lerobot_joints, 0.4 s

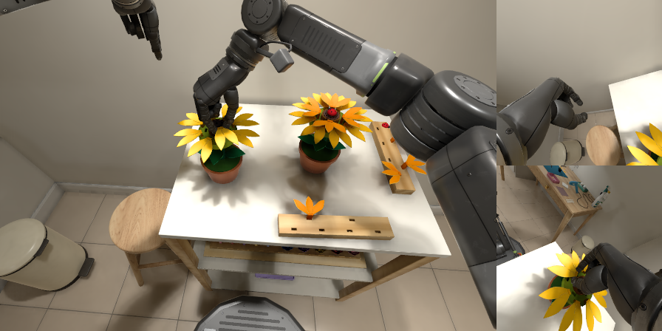R joints 91 5 -77 65 115 -81 -55, 460 102 1013, -4 1 -100, -43 90 2, 2, tips 15 34 124, 16 57 126, 6 44 72, -9 40 64, -21 39 58. L joints 120 39 -109 80 78 -74 63, 622 264 1094, 0 0 -100, -94 -35 0, 8, tips 15 -31 125, 16 -63 126, 7 -44 74, -10 -41 66, -21 -39 59. Torso joints 276. Base. Head 5 49. Camera 97 9 1358, 61 5 -79, 8 -100 0
{"right_j1.pos": 91.5, "right_j2.pos": 5.3, "right_j3.pos": -76.6, "right_j4.pos": 65.2, "right_j5.pos": 115.5, "right_j6.pos": -80.6, "right_j7.pos": -55.5, "right_grip.pos": 2, "right_thumb_x.pos": 15.1, "right_thumb_y.pos": 33.5, "right_thumb_z.pos": 124.3, "right_index_x.pos": 15.8, "right_index_y.pos": 57.3, "right_index_z.pos": 125.6, "right_middle_x.pos": 6.5, "right_middle_y.pos": 43.6, "right_middle_z.pos": 72.4, "right_ring_x.pos": -9.5, "right_ring_y.pos": 40.0, "right_ring_z.pos": 63.8, "right_little_x.pos": -21.3, "right_little_y.pos": 39.4, "right_little_z.pos": 57.9, "left_j1.pos": 120.0, "left_j2.pos": 38.7, "left_j3.pos": -108.6, "left_j4.pos": 80.1, "left_j5.pos": 78.0, "left_j6.pos": -73.8, "left_j7.pos": 63.1, "left_grip.pos": 8, "left_thumb_x.pos": 14.5, "left_thumb_y.pos": -30.8, "left_thumb_z.pos": 124.8, "left_index_x.pos": 15.5, "left_index_y.pos": -62.7, "left_index_z.pos": 125.5, "left_middle_x.pos": 6.6, "left_middle_y.pos": -44.0, "left_middle_z.pos": 73.9, "left_ring_x.pos": -9.6, "left_ring_y.pos": -40.6, "left_ring_z.pos": 65.8, "left_little_x.pos": -21.1, "left_little_y.pos": -39.3, "left_little_z.pos": 59.1, "t1.pos": 276.0, "forward.pos": 0.0, "left.pos": 0.0, "turn_left.pos": 0.0, "pan.pos": 4.7, "tilt.pos": 49.3}

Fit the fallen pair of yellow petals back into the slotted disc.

{"right_j1.pos": 90.9, "right_j2.pos": 5.0, "right_j3.pos": -78.6, "right_j4.pos": 64.1, "right_j5.pos": 116.4, "right_j6.pos": -79.6, "right_j7.pos": -57.8, "right_grip.pos": 0, "right_thumb_x.pos": 15.3, "right_thumb_y.pos": 34.6, "right_thumb_z.pos": 123.7, "right_index_x.pos": 15.9, "right_index_y.pos": 55.4, "right_index_z.pos": 125.0, "right_middle_x.pos": 6.4, "right_middle_y.pos": 43.5, "right_middle_z.pos": 72.2, "right_ring_x.pos": -9.5, "right_ring_y.pos": 40.1, "right_ring_z.pos": 63.7, "right_little_x.pos": -21.1, "right_little_y.pos": 39.4, "right_little_z.pos": 57.9, "left_j1.pos": 119.9, "left_j2.pos": 38.7, "left_j3.pos": -108.6, "left_j4.pos": 80.1, "left_j5.pos": 78.0, "left_j6.pos": -73.8, "left_j7.pos": 63.1, "left_grip.pos": 8, "left_thumb_x.pos": 14.6, "left_thumb_y.pos": -30.9, "left_thumb_z.pos": 124.8, "left_index_x.pos": 15.1, "left_index_y.pos": -62.7, "left_index_z.pos": 125.5, "left_middle_x.pos": 6.5, "left_middle_y.pos": -44.0, "left_middle_z.pos": 73.5, "left_ring_x.pos": -9.7, "left_ring_y.pos": -40.7, "left_ring_z.pos": 65.2, "left_little_x.pos": -21.4, "left_little_y.pos": -39.4, "left_little_z.pos": 58.7, "t1.pos": 276.0, "forward.pos": 0.0, "left.pos": 0.1, "turn_left.pos": 0.0, "pan.pos": 4.7, "tilt.pos": 49.3}
